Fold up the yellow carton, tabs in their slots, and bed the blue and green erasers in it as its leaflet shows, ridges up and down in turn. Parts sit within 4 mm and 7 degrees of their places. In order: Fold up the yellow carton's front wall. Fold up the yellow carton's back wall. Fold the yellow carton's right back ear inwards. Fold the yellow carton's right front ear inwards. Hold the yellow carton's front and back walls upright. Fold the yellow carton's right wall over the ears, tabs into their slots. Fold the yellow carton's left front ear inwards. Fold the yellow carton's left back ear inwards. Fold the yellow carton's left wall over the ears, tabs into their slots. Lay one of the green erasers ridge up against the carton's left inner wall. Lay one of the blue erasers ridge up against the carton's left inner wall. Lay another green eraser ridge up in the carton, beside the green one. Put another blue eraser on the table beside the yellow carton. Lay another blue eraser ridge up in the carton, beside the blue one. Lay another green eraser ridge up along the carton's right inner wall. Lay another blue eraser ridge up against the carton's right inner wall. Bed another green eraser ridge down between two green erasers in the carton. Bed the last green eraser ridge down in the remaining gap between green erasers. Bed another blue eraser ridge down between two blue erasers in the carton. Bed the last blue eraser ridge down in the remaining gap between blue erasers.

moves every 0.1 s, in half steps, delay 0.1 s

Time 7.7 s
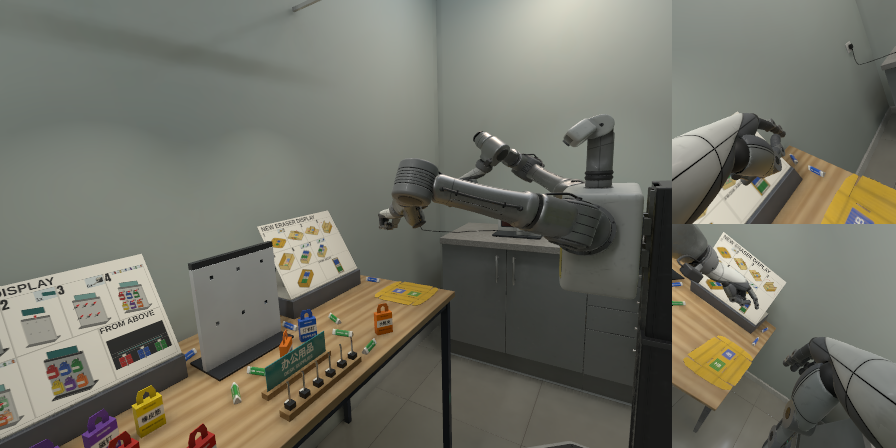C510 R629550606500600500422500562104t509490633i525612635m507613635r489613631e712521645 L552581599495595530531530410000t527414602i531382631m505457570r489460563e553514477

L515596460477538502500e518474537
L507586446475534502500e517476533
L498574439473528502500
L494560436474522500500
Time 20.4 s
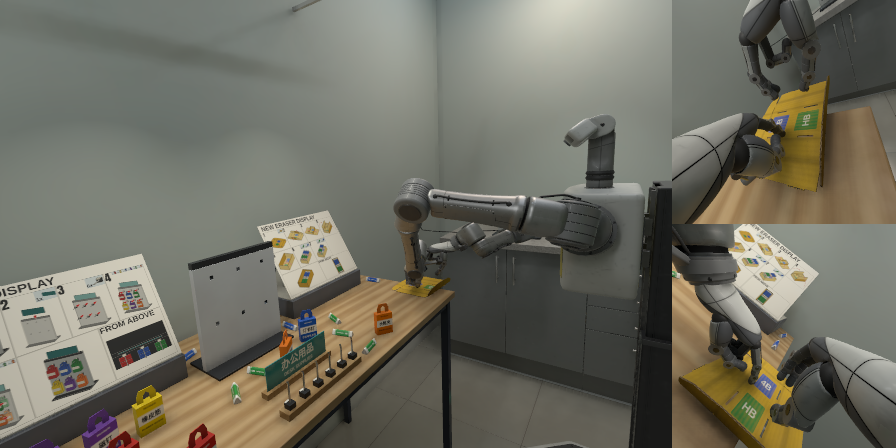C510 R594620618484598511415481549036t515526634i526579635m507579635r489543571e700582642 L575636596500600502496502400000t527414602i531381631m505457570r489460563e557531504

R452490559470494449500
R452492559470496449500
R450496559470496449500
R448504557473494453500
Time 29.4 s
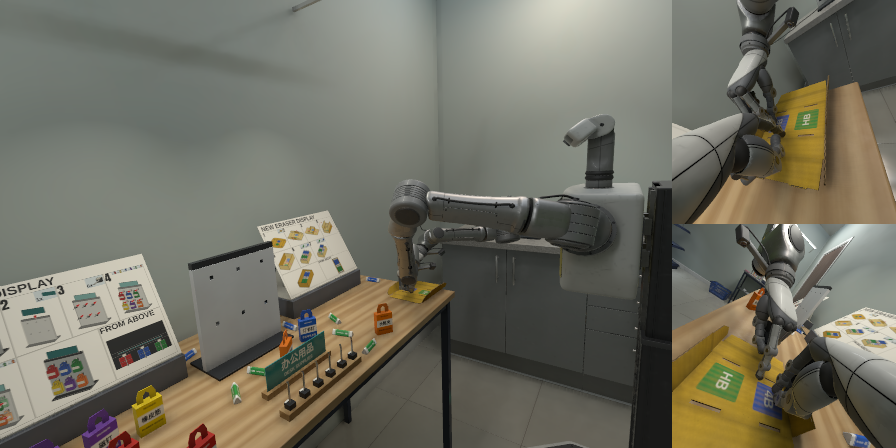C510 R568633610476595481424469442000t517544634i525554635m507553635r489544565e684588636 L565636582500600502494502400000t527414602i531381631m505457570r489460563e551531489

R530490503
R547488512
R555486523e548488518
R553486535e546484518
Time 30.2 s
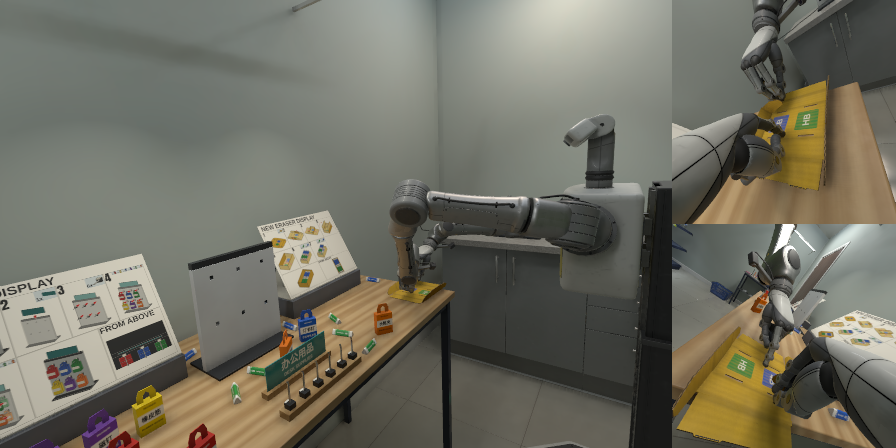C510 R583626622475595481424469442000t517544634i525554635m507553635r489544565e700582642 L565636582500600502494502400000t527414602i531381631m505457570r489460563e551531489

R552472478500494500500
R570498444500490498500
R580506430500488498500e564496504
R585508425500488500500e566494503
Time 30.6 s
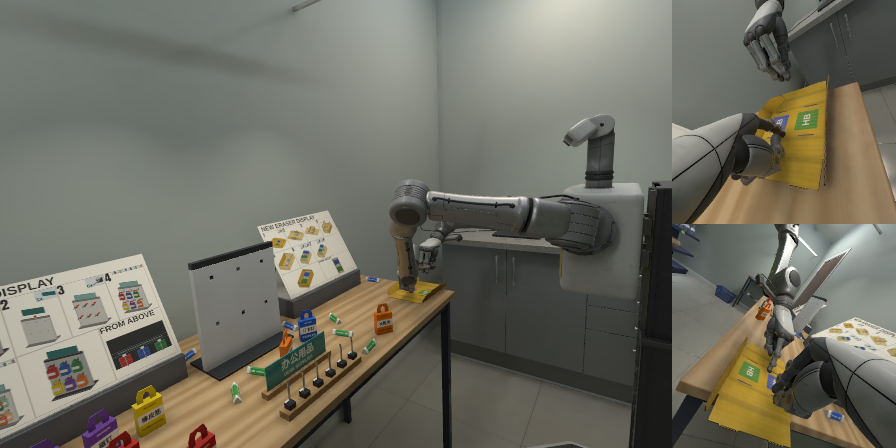C510 R595622617476595481427469439000t517544634i525554635m507553635r489544565e712580644 L565636582500600502494502400000t527414602i531381631m505457570r489460563e551531489

R585508423498488500500e567494501
R572518433498490500500
R548534455
R524548476498496498500
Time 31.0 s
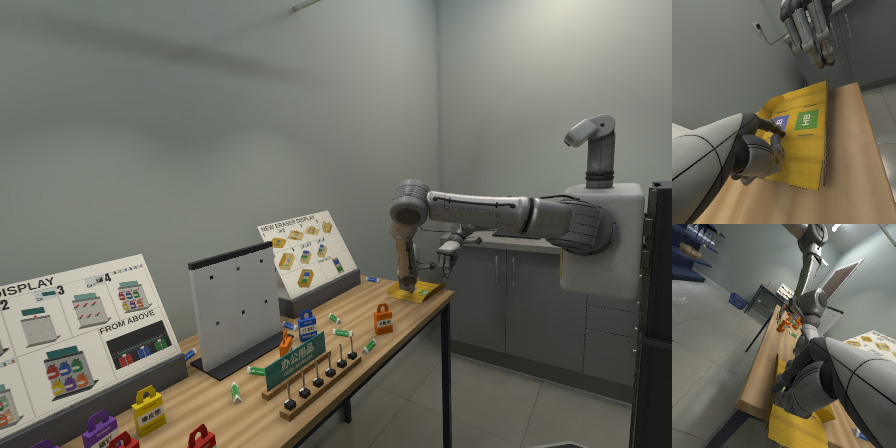C510 R611624603477595480432469434000t517544634i525554635m507553635r489544565e724580644 L565636582500600502494502400000t527414602i531381631m505457570r489460563e551531489

R508552491
R497540508
R488518526
R477496541 Li499506501
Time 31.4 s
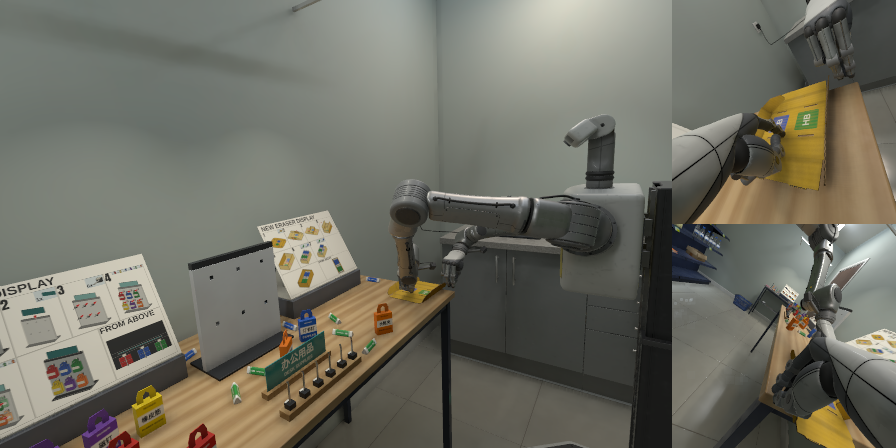C510 R612634603478595478432469433000t517544634i525554635m507553635r489544565e724584643 L565636582500600502494502400000t527414602i531381631m505457570r489460563e551531489

R462486545
R450484536
R437486524 Li499505502
R432488507
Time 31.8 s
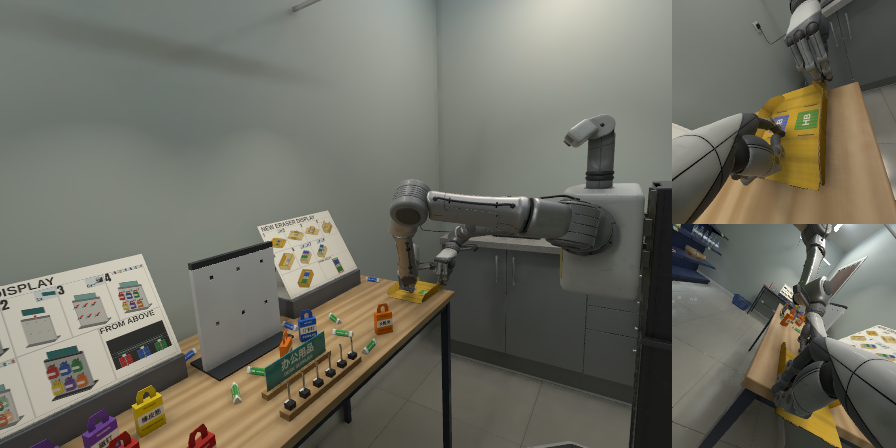C510 R604632611478595478432469433000t517544634i525554635m507553635r489544565e714584643 L565636582500600502494502400000t527414602i531381630m505457570r489460563e551531489

R433492489
R441496474e438504494 Li498506503
R451500466e449504492 Li498508503
R466502470e465506492 Li498507503
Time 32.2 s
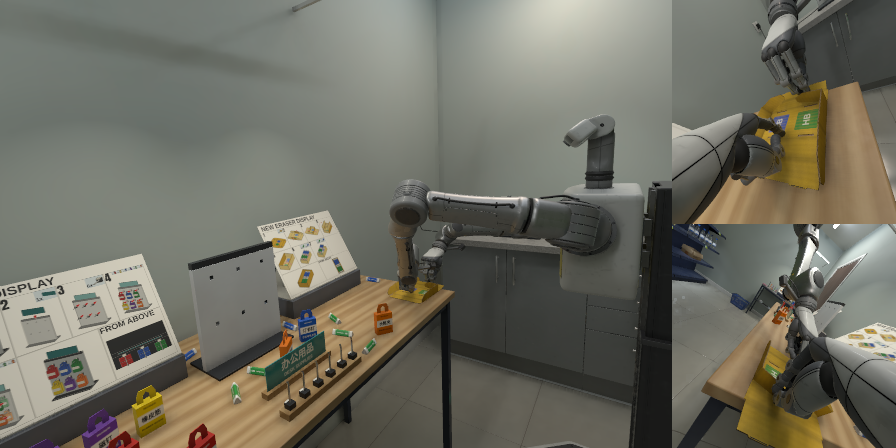C510 R591631609479595478432470433000t517544634i525554635m507553635r489544565e702585642 L565636582500600502494502400000t527414602i531381631m505457570r489460563e551531489

R484500483
hold
hold
hold
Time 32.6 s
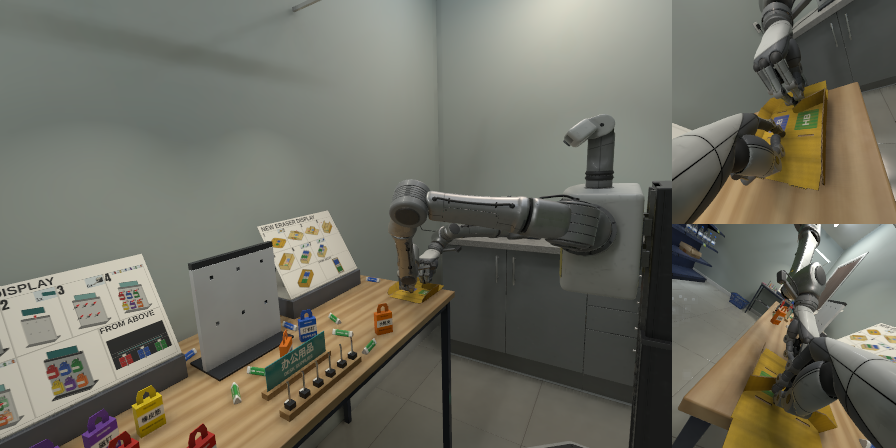C510 R587631606479595478432470433000t517544634i525554635m507553635r489544565e700586641 L565636582500600502494502400000t527414602i531381631m505457570r489460563e551531489

R492504476
R485508455
R488508451
R494506461
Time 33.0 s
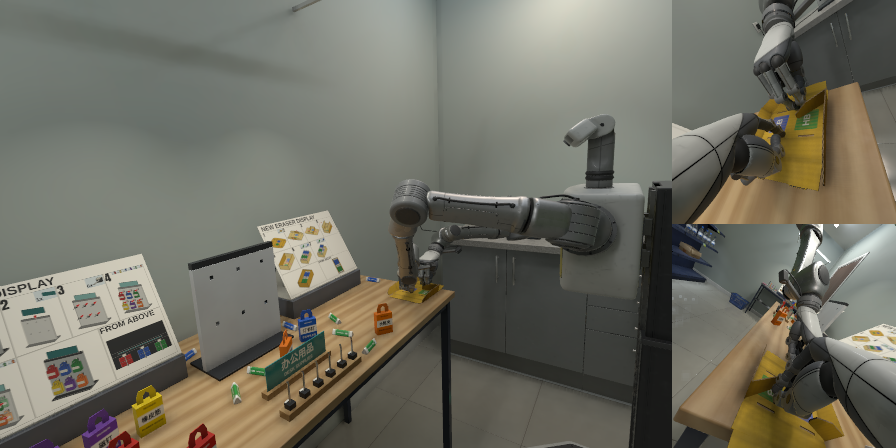C510 R586632600479595478432470433000t517544634i525554635m507553635r489544565e698587640 L565636582500600502494502400000t527414602i531381631m505457570r489460563e551531489

R501506470
R503504478
hold
R502500498
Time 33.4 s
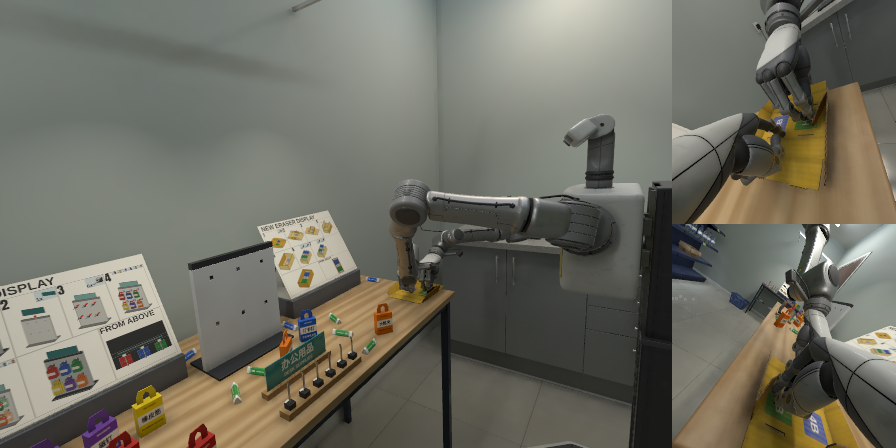C510 R586633595478595479432470433000t517544634i525554635m507553635r489544565e698589639 L565636582500600502494502400000t527414602i531381631m505457570r489460563e551531489

R499494518
R502490539
R510486554
R523486558 L501506496
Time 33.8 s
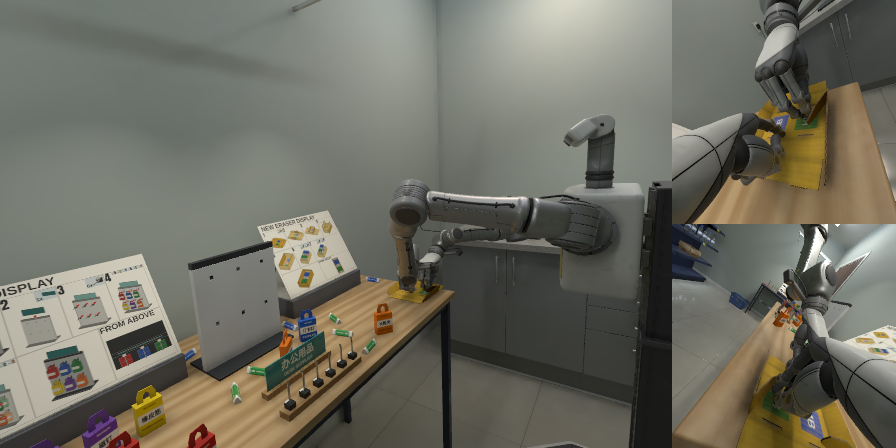C510 R586632600478595479432469433000t517544634i525554635m507553635r489544565e699587640 L565636582500600502494502400000t527414602i531381631m505457570r489460563e551531489

R538482555 L501492496
R545476546e540476515 L501470496
R543456535e536466516 L500440500496502501500i499505501
R536440526498504500500 L503418507498500498500i501497499
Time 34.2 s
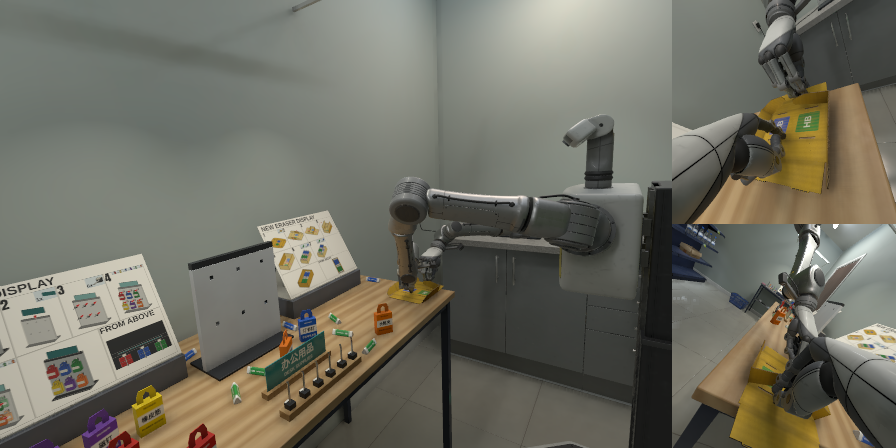C510 R593628611478595478432469433000t517544634i525554635m507553635r489544565e708582643 L565633582500600501494501400000t527414602i530387633m505457570r489460563e553524490

R521456522485522494500 L511428520504478490500i501494498
R509486522472542487500 L521454534507452483500
R498504524464554484500 L526480541508438477500i501497499e506506523
R498506524464558486500 L528492543508434477500e503522529
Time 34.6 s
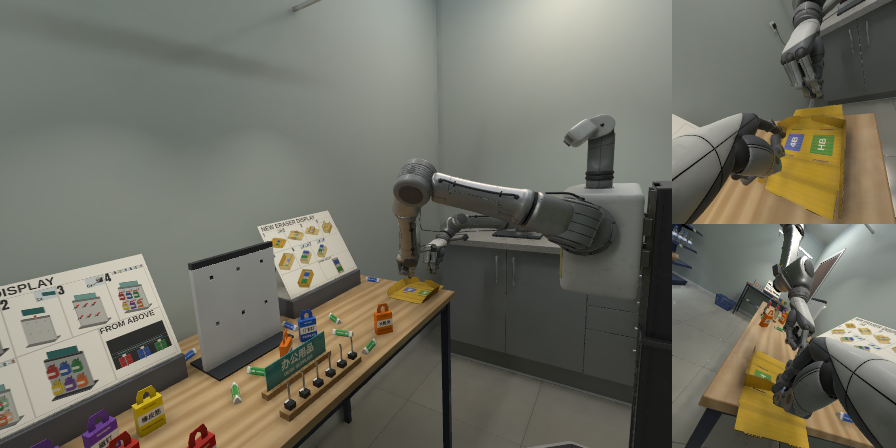C510 R597621616479593471419466453000t517544634i525554635m507553635r489544565e715579645 L568620587508600504516503401000t527414602i531382631m505457570r489460563e555517492

R501506520464558486500 L532496542510434477500e501530529
R503504519464558486500 L534498540510432477500
R503504519464558486500 L530498537510434477500
R503504521464558486500 L529500533509440479500
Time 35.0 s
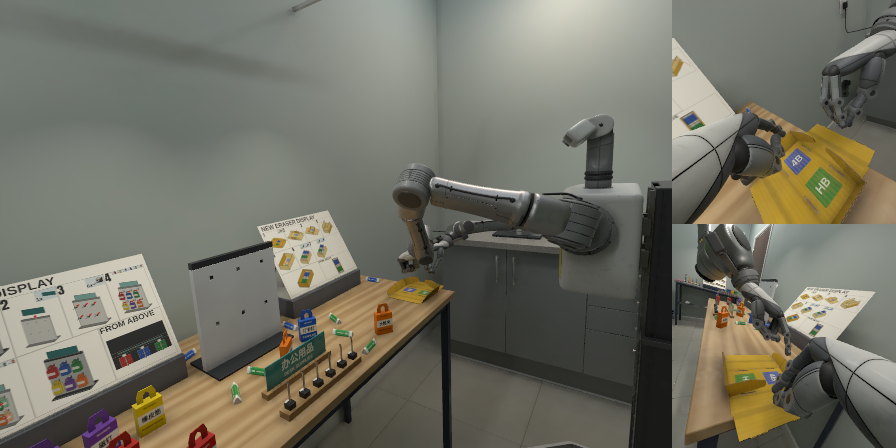C510 R596622621474586457405470498000t517544634i525554635m507553635r489544565e722578645 L574619597520596517560502420000t527414602i531381631m505457570r489460563e556523498

R501508518464558486500 L519500521506462489500e507522530
R501506518464560486500 Le505510517
R503508519464560486500 L500498500502498500500
R507514521466556486500
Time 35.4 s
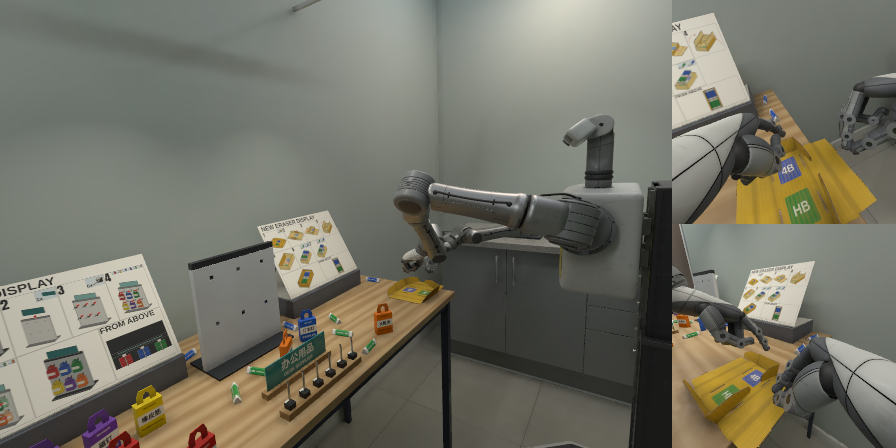C510 R596623625463577448411486543000t517544634i525554635m507553635r489544565e727589640 L577620602522594525576500435000t527414602i531381631m505457570r489460563e557526501

R518534529477540490500
R527552535487522494500
R522540524494510497500
hold
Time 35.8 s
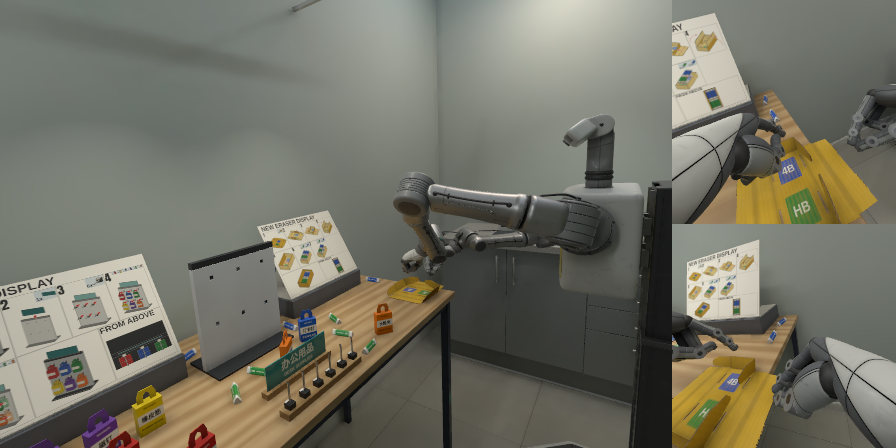C510 R600630632456572446423500564000t517544634i525554635m507553635r489544565e731597636 L577620601522594526576500435000t527414602i531381631m505457570r489460563e556526501

L501498496
R499498496
hold
hold
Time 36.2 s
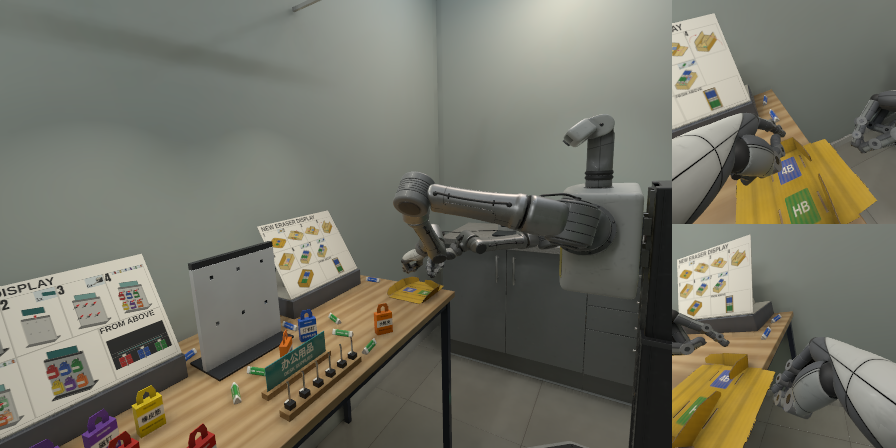C510 R600631632455572447424500565000t517544634i525554635m507553635r489544565e731597636 L577620601522594526576500435000t527414602i531381631m505457570r489460563e556526501

Lt499503504i500499499
Lt495519521i498492495m500498512r500501506
Lt486568536i496486490m500479539r499492533
Lt481607517i494484488m500440550r498457555
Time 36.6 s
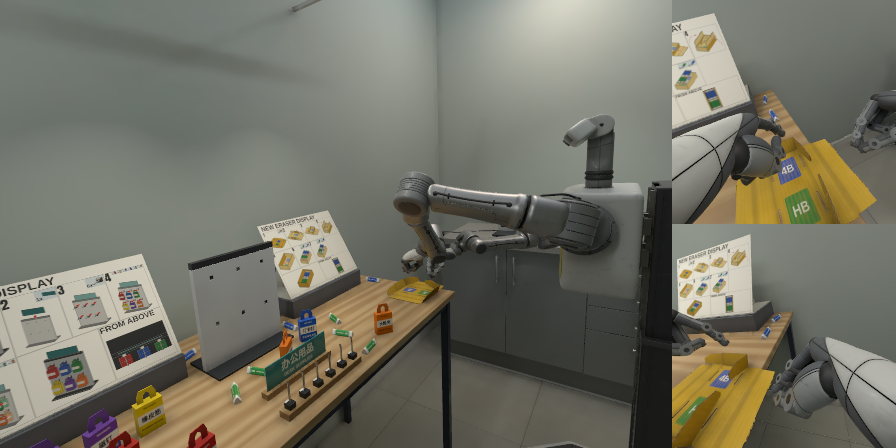C510 R600631633455572447424500565000t517544634i525554635m507553635r489544565e731597636 L577620602522594526576500435000t524425616i530377628m505456578r489461568e556526501

Lt485596494i496485487m501412530r497407540
Lt492560478i498489490m501424502r499409510
Lt497525484r502443488
Lm500485493
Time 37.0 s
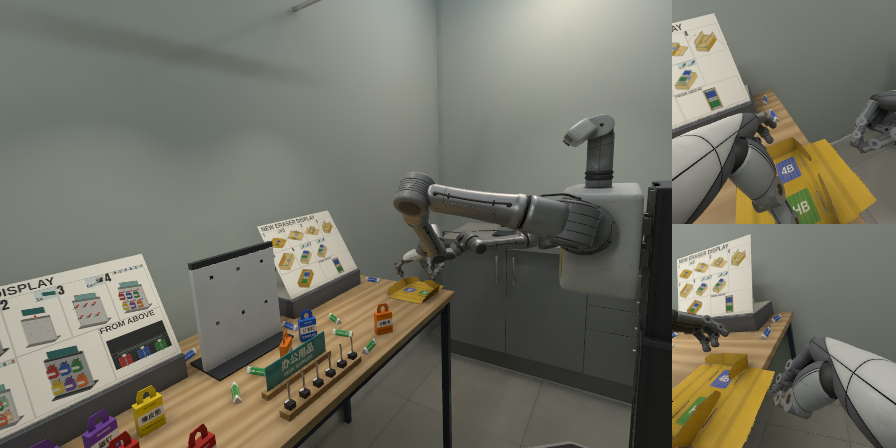C510 R600631633455572447424500565000t517544634i525554635m507553635r489544565e731597636 L577620601522594526576500435104t506531622i525359613m506366617r487368615e556526501

Lt500505496m500495497r502494496
Li502504505m499504506r495504506
Li503498500m499504506r494504506
Li502497499m499504506r495504506
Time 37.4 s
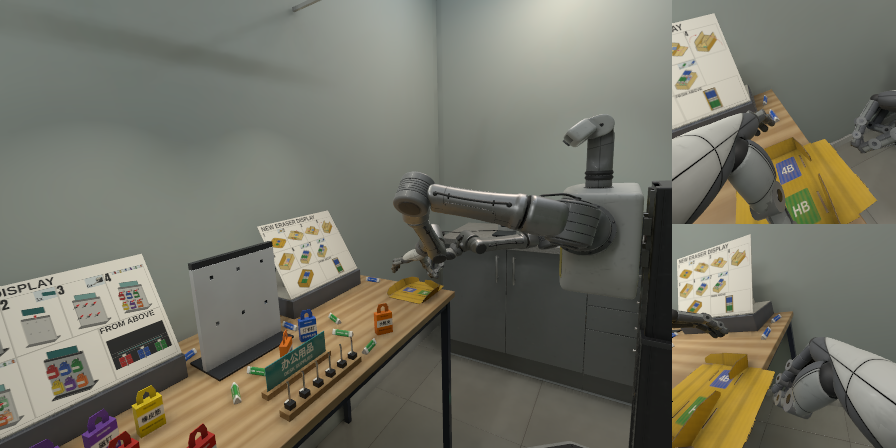C510 R600631633455572447424500565000t517544634i525554635m507553635r489544565e731597636 L577620601522594526576500435104t506539616i526359614m506360616r486360613e556526501

Lt500501499i501494496m499504506r498499502
Li500496497m500503505r499498500
Li500496497m500500503r500496499
Li500496497m500496500r500496498
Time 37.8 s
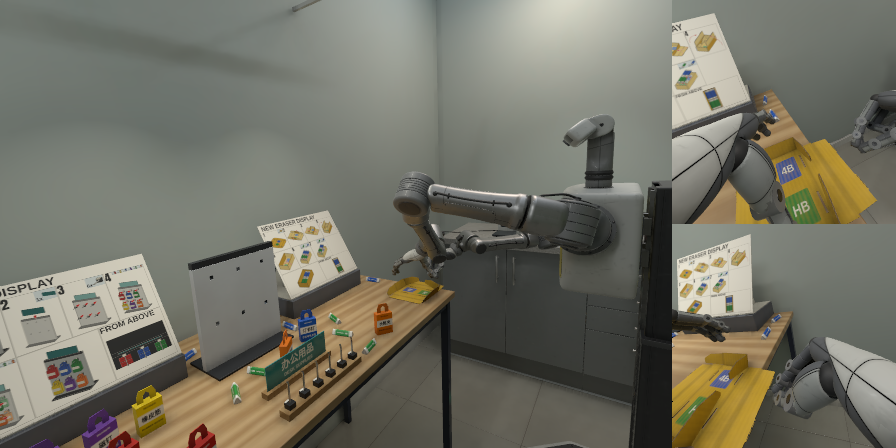C510 R600631633455572447424500565000t517544634i525554635m507553635r489544565e731597636 L577620601522594526576500435104t506539615i528352610m505364624r482360616e556526501

Lm500495499r500496498
Li501497498m500495499r500496498
Li501497498m500496499r500496498
Li501497498m500496499r500497498
Li500498498m500496499r499497498
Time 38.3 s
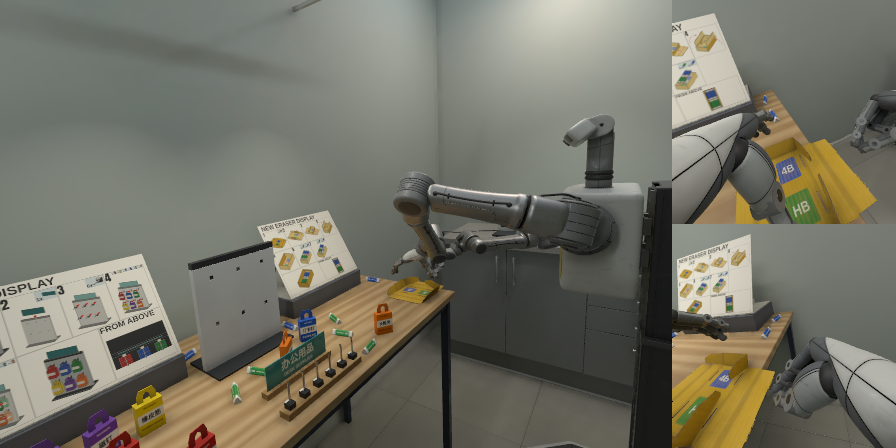C510 R600631633455572447424500565000t517544634i525554635m507553635r489544565e731597636 L577620601522594526576500435104t506539615i529346605m505355622r482352612e556526501

Lm500496499r499497498
R501502496 L501500496m500496499r500497499
R499516496t499498500i500503500m500505500r500500502 L499506496m500496499r500497499
R497530493t498491501i501509501m500513501r500499505 L499514496498498498500m500496499r500497498
R497538491t498487501i501515501m500513501r500499506 L499518496m500496498r499495496
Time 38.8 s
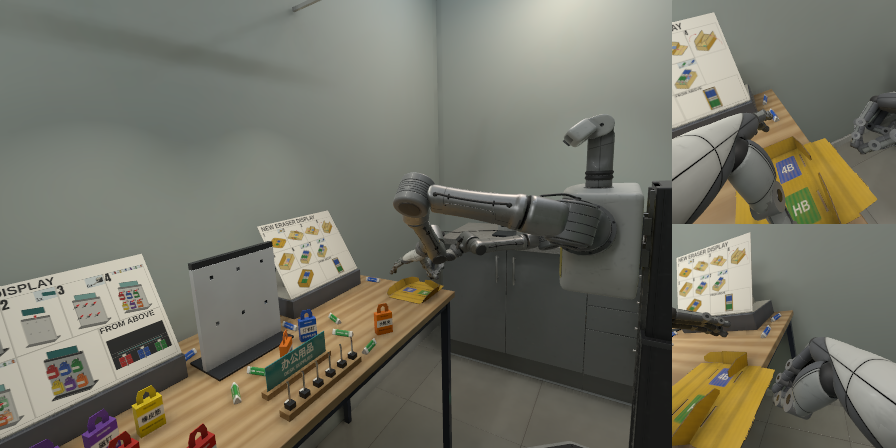C510 R600634632455572447424500565001t517541634i525558635m507559635r489544567e731599635 L577621601522594525576499435104t506539615i529345605m505349620r481348610e556527501

R497540491502498500500t498489500i500514500m500513500 L499518494498500498500m500495498r500496496e501510506
R497540491 L499516494m500495497
R497534493 L499514494498500498500m500495497r500499499
R499520496500500500500 L499518494m500495497
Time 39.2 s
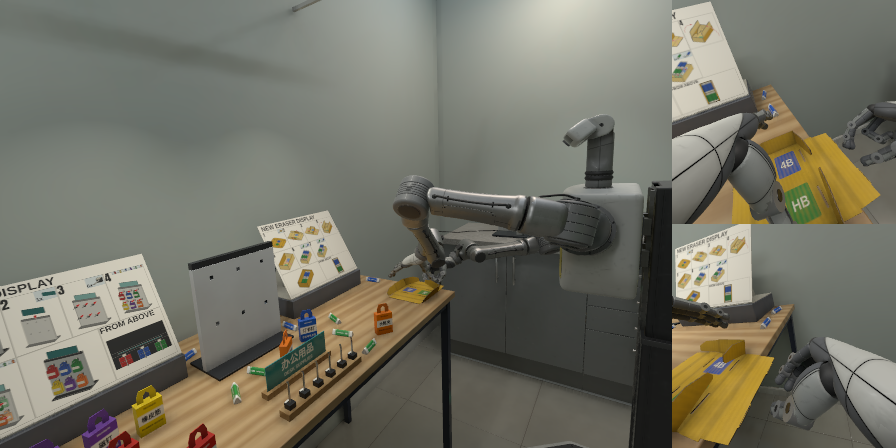C510 R599643631456572447423500564025t515530634i526571635m507571635r489543571e730603632 L577625601524594524576497435104t506539615i529345605m505343617r481344606e556529502

L499516494m500496497
L499508496500498500500m500495496
R501498496 Lm500495496
hold
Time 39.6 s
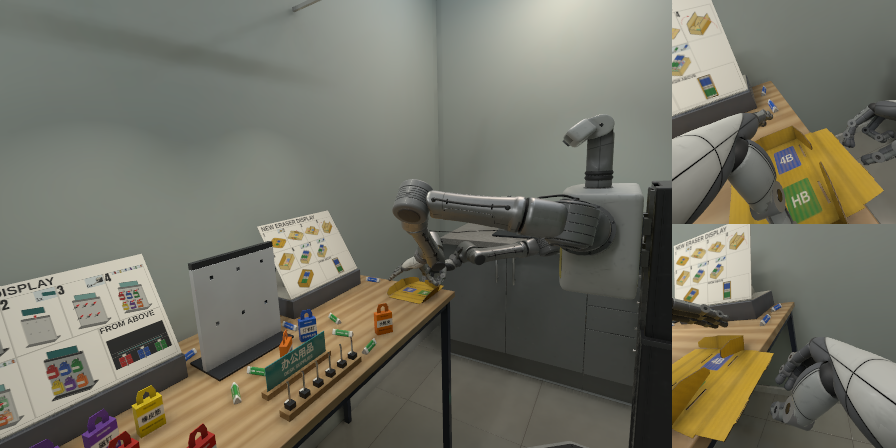C510 R599644631456572447423500564025t515530634i526572635m507572635r489543571e730604632 L577627600524594524577497436104t506539615i529345605m505335611r481343605e556531502

Lm500499499
Lm500498498
Lm500497496
R501496496
